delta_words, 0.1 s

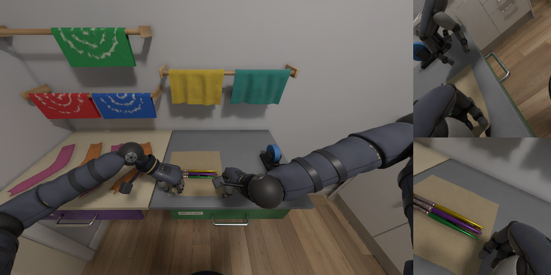R 60 465 275, -29 96 3, 0 -3 100, 20, tips 15 22 124, 15 71 126, 7 43 74, -10 41 66, -22 39 59. L -124 499 283, 2 100 0, -100 2 0, 7, tips 15 -30 124, 16 -62 125, 7 -44 74, -10 -40 66, -21 -40 59. Base. Head 0 39. Camera 1316, 0 63 78, 100 0 0

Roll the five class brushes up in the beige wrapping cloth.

R right 0 open 1t500500500i500500500m500500500r500500500l500500499 L down 2 away 2 open 12t500508500i499491500m500500501r500500500l500500500 B500500500
